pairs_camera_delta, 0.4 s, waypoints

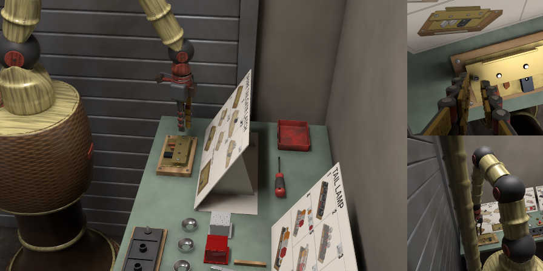R -70 -38 1701, 0 80 59, -33 56 -76, 16. Base. Camera 1078, 0 -80 -59

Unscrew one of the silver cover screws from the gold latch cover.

position x=-1 y=+11 z=+6 rotation rx=+0.0 ry=+26.6 rz=+19.5
